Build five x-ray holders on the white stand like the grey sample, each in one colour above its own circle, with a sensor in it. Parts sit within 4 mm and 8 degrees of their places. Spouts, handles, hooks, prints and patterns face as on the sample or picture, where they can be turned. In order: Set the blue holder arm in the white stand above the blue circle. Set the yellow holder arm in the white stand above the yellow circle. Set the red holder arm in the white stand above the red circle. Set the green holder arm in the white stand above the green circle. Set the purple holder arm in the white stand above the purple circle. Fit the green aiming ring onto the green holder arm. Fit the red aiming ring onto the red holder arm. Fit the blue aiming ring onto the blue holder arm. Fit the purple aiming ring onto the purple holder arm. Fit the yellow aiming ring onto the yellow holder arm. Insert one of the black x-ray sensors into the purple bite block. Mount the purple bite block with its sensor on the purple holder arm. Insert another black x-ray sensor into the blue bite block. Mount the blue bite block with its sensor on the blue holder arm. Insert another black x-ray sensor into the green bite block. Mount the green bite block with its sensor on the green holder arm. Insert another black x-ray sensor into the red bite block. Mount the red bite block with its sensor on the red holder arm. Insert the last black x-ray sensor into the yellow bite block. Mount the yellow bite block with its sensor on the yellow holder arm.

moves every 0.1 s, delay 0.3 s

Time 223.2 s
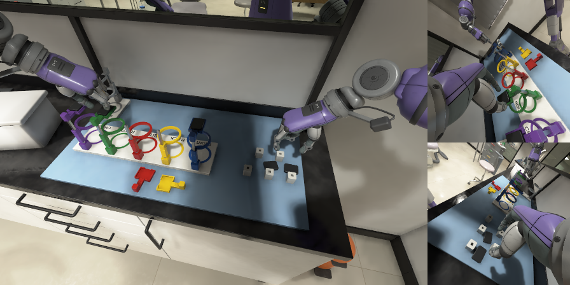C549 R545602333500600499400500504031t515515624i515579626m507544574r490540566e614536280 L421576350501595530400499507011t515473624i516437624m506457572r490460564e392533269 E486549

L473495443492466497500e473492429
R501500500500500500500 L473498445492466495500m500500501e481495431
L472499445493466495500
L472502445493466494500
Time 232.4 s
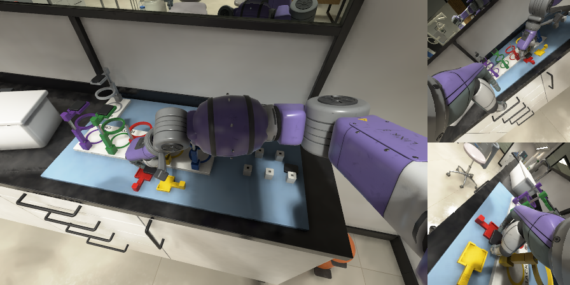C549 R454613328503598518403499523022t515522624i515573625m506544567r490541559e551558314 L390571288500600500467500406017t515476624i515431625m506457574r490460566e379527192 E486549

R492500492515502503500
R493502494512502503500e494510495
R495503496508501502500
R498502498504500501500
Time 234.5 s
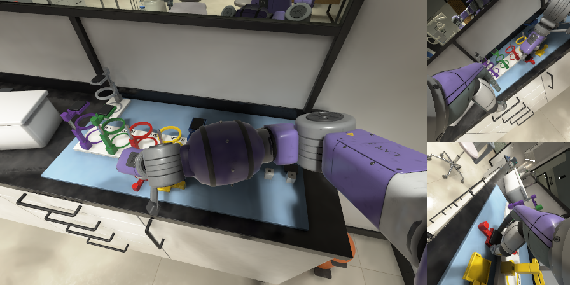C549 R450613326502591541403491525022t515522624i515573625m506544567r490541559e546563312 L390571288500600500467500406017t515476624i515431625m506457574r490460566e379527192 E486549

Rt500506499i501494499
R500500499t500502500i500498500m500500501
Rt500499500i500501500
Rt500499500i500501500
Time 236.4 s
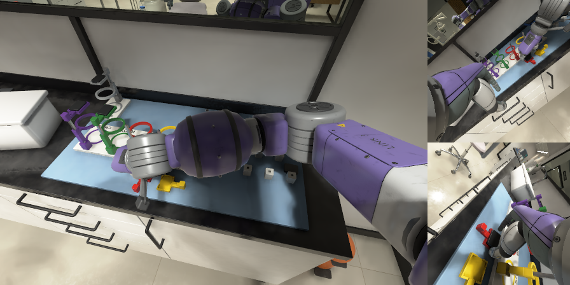C549 R450611325509593536403499526027t515518625i515575626m506544574r490540566e543560313 L390572288500600500467500406017t515476624i515431625m506457574r490460566e379527192 E486549

R500499500499500500500t500504500i500493500
Rt500504500i500496500
R500500500t500502499i500497499
Rt500507498i501493498m500500498r500500498
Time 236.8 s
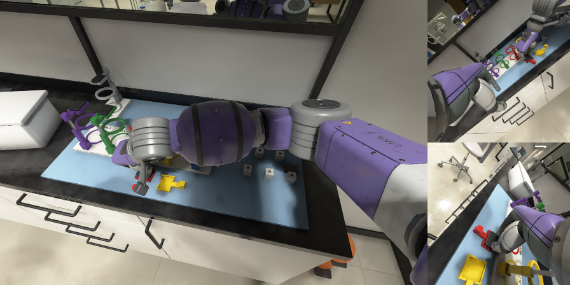C549 R450610325507596526404500528007t515531625i515561626m506544574r490540566e544560313 L390572288500600500467500406017t515476624i515431625m506457574r490460566e379527192 E486549

Rt500502500i500500499m500500501r500499500
R500502500i500502501m500500501
R500503500r500500501
R500504500
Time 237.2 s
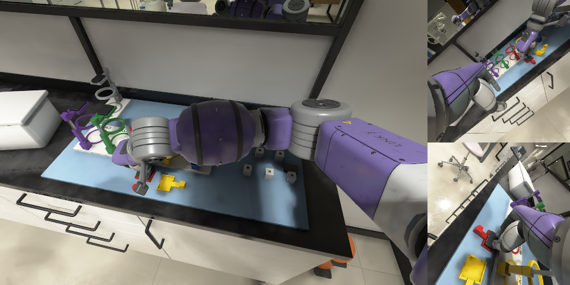C549 R450610325508596526404500528000t515535624i516556625m506544573r490540565e544560313 L390572288500600500467500406017t515476624i515431625m506457574r490460566e379527192 E486549

R500504500
R500505500
R500505500
R500507500
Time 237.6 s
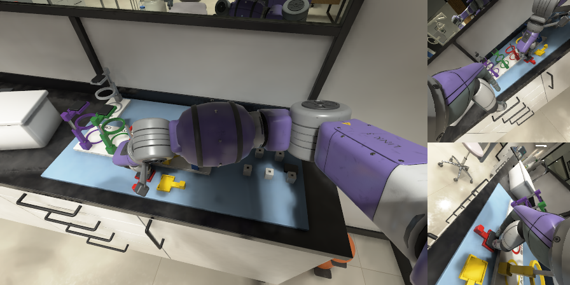C549 R450611325508596526404500528003t515534625i516559626m506544574r490540566e544560313 L390572288500600500467500406017t515476624i515431625m506457574r490460566e379527192 E486549

R501509500
R501510501t501501500
Ri499502500
hold
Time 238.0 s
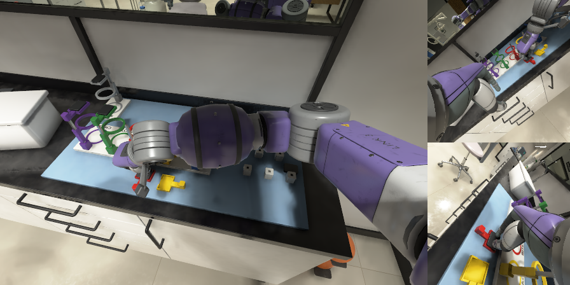C549 R449612325507596527404499527002t514534625i516558625m506544574r490540566e544561313 L390572288500600500467500406017t515476624i515431625m506457574r490460566e379527192 E486549

Ri499503500
hold
L500499501t500499500
R501501500t502500500e501497502 L503494502500503500500t501495499i501504499m500500499r500500499
R501496500t503497500i499506501e501494503 L509490505500507500500t500499500i500501500m500499500r500500501
R501490499t503490499i499512500 L521496510500516501500r500500501
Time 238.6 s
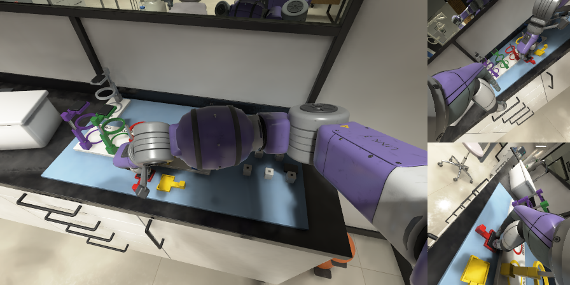C549 R449613325507596527404500528002t514534624i516559625m506544574r490540566e544561313 L390572288500600500467500406017t515476624i515431625m506457574r490460566e379527192 E486549

R502483497t500489500 L533507515501525501500m500500501r500500501
R511473496499501500500t499493500i500505500 L540518518501530501500
R521462497498503501500 L543525520501533501500r500500499
R534457500498504501500 L544529520500534501500
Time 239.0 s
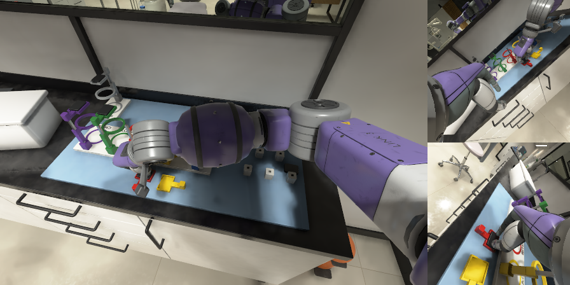C549 R450610325508596526404500528011t517529624i515567625m506544574r490540566e545559314 L396570290499600500453500412015t515474624i515432625m506456574r490460567e377527199 E486549

R544456501497505501500t499500500 L545531520500534500500
R551459502496506501500e547474501 L544532520501533500500
R554462503496506501500 L544532520502533500500
R558465504496507501500 L545534520502534500500e511515561
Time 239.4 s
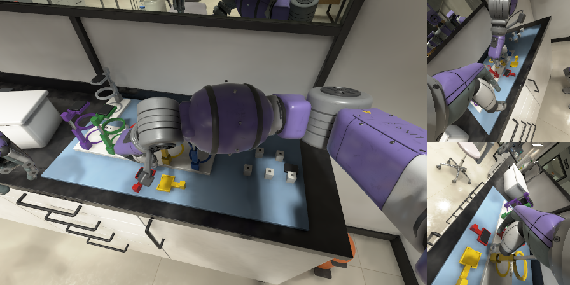C549 R460595324507597524405499531018t516524624i515570626m506544574r490540566e557552316 L414580299498600501418500443015t515475624i515432625m506457575r490460566e374530219 E486549

R559469504496507501500 L543534520502533500500e517515560
R562473505496507501500 L542536520501532501500
R563476505496507501500 L539535518501529500500
R564479506496507501500 L529529513501522500500
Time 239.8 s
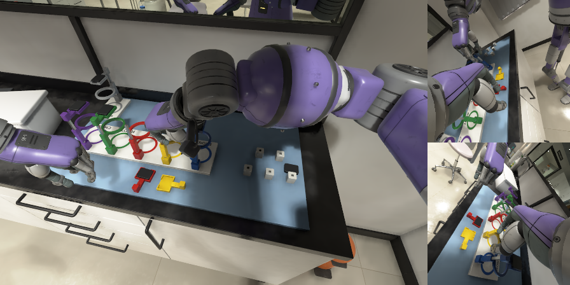C549 R482580324507598519408499540017t515524624i515570626m506544574r490540566e579542311 L432593307500600504401500487015t515475624i515432625m506457575r490460566e378536242 E486549

R564482505496507501500 L516519507501512500500
R564486505496507502500 L506510503501505500500
R565489505496508502500
R567493506496508502500 L500500500
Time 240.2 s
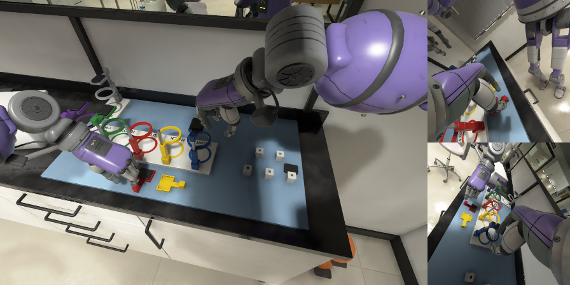C549 R507570327507599513413499549017t515524624i515570626m506544574r490540566e601535296 L446606313501600504403500523015t515475624i515432625m506457575r490460566e387544259 E486549

R567496506496508502500
R566501506496507502500
R565504506496507502500
R562508506497507502500e511490458
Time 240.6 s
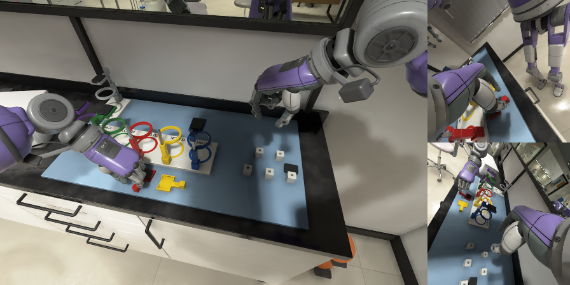C549 R534566329504600507418499558017t515524624i515570626m506544574r490540566e618529273 L447608314502600505403500526015t515475624i515432625m506457575r490460566e388544260 E486549

R557510505497507502500
R542510504498505502500
R526509502498503500500
R513505501
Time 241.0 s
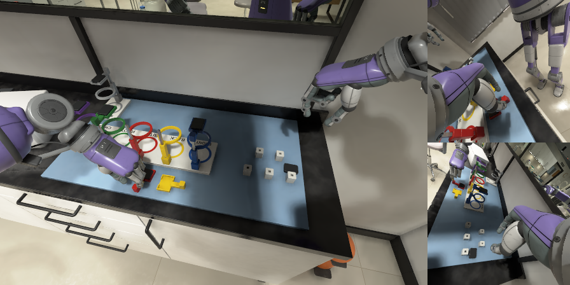C549 R561569331501600502425499566017t515524624i515570626m506544574r490540566e623524254 L447608314502600505403500526015t515475624i515432625m506457575r490460566e388544260 E486549

hold
R500500500500500500500
hold
hold
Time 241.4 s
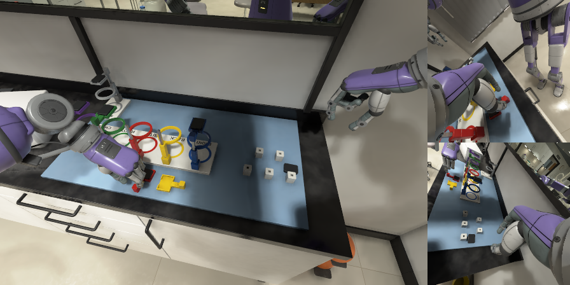C549 R570571332500600500427500569017t515524624i515570626m506544574r490540566e624523251 L447608314502600505403500526015t515475624i515432625m506457575r490460566e388544260 E486549

L501508501t500497500i500502500
L501516501500501501500m500500499
L501519501t501491498i501507498m500500498r500500498
L500515501t500496500i500503500m500499500r500500501
L500509500t500497500i500502500m500500501r500500501
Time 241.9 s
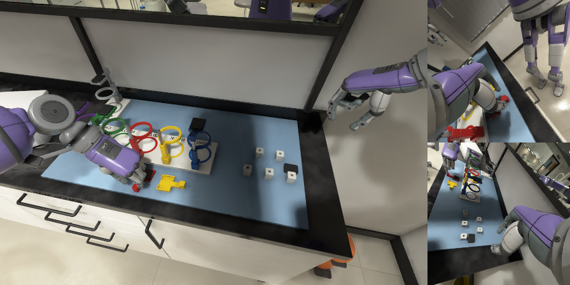C549 R570571332500600500427500569017t515524624i515570626m506544574r490540566e624523251 L447610314502600505403500526014t515473624i515433625m506457575r490460566e388545260 E486549

Li499500501
Lt500497500i500503500
hold
Lt500496500i501504500
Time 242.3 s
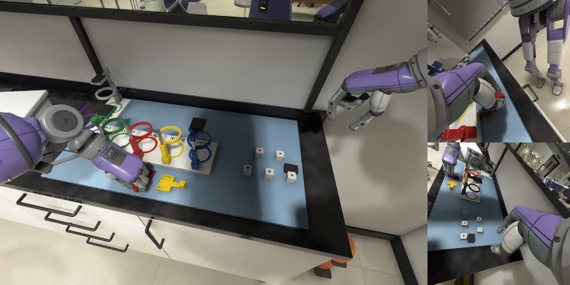C549 R570571332500600500427500569017t515524624i515570626m506544574r490540566e624523251 L447615314501600505404499527007t515468624i515436625m506457574r490460566e389548261 E486549

Lt499501500i500504500
Lt500496499i500504499m500500499r500500499
Lt501489496i501510496m500500497r500500497
L500499500t502482494i502514495
L500493500m500500497r500500497
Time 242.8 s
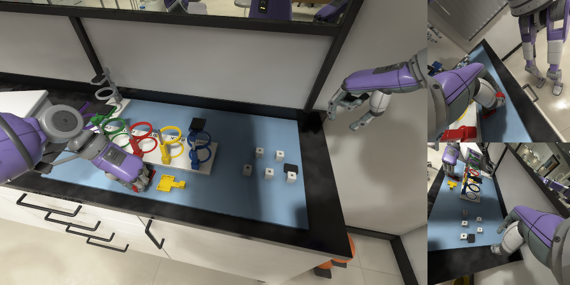C549 R570571332500600500427500569017t515524624i515570626m506544574r490540566e624523251 L447615314501600505404499527004t515467624i516439626m506457575r490460566e389548261 E486549

L500484500i502514495m500500497r500500497e496490500
L499468498m500500497e493483497
L498455496m500500497r500500497e490479493
L494443495501499499500e489475489
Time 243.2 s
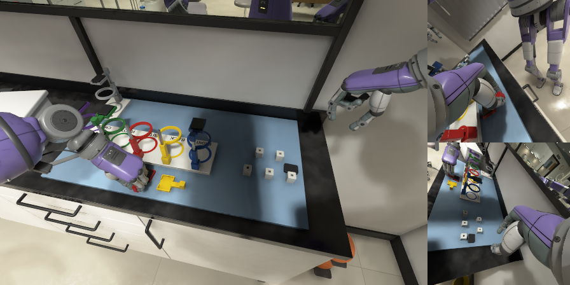C549 R570571332500600500427500569017t515524624i515570626m506544574r490540566e624523251 L447613314501600505404499526001t515464624i516440625m507456571r490460563e389546261 E486549

L491441495501499499500m500500497r500499497e490475488
L490440508502498500500e496476497
L491449524502498500500m500500497r500499498e505480511
L495459543502498499500e515485527
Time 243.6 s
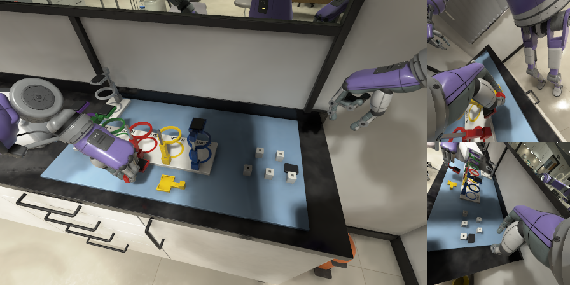C549 R570571331500600500427500569017t515524624i515570626m506544574r490540566e624523251 L445594312501600506403500526001t515464624i516440625m507456568r490460559e384536256 E486549

L498472554502499499500m500500497r500499498e524489537
L502491555501499500500e530496540
L503504547502499500500e529501534
L502513529m500499499r500499500
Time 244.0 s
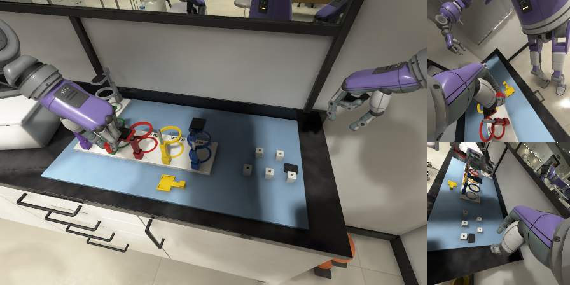C549 R570571331500600500427500569017t515524624i515570626m506544574r490540566e624523251 L442574325502600509403500523001t515464624i516440625m507456565r490458557e390529266 E486549

L500516512
L500511503
hold
hold
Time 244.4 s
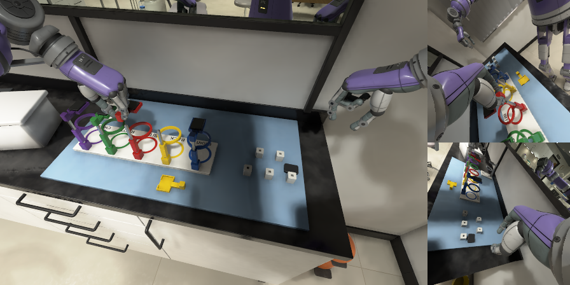C549 R570571331500600500427500569017t515524624i515570626m506544574r490540566e624523251 L443575340502599510403500522002t515464624i516440625m507456563r490457556e398531275 E486549

hold
hold
L499501500
L499502501
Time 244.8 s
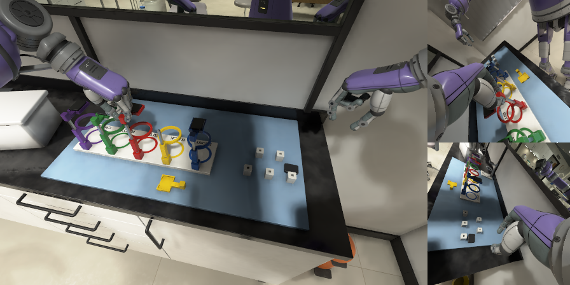C549 R570571331500600500427500569017t515524624i515570626m506544574r490540566e624523251 L443577341502599511403500522002t515464624i516440625m507455562r490457556e398531275 E486549

L499503501
L500504501
L500505500
L500505500
L500504500
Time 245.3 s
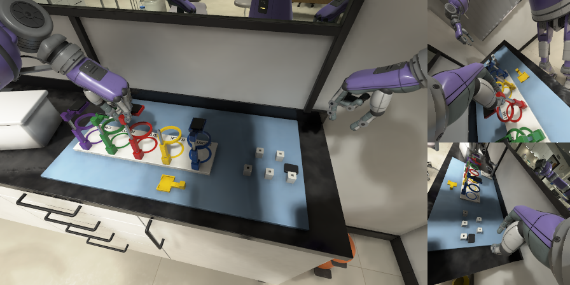C549 R570571331500600500427500569017t515524624i515570626m506544574r490540566e624523251 L443578341502599511403500522002t515464624i516440625m507455562r490457556e398532275 E486549

L500504500
L500505500
L500505500
L500505500
